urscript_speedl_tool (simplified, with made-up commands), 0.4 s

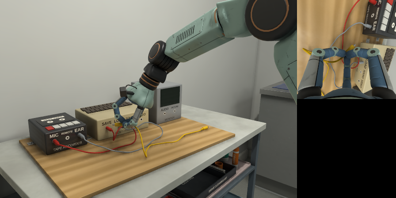R -81 274 781, -51 86 5, -30 -23 92, 2, tips 0 -10 132, 7 3 129, -7 6 133. Base. Camera 1256, 0 24 97, 100 0 0

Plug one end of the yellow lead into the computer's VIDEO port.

speedl(in_tool([-0.162, 0.115, -0.057, -0.53, -0.17, 0.87]), a=5)
rq_move(255)
set_thumb([0.000, 0.000, 0.000])
set_index([0.000, 0.000, 0.000])
set_middle([0.000, 0.000, 0.000])
set_base([0.000, 0.000, 0.000])
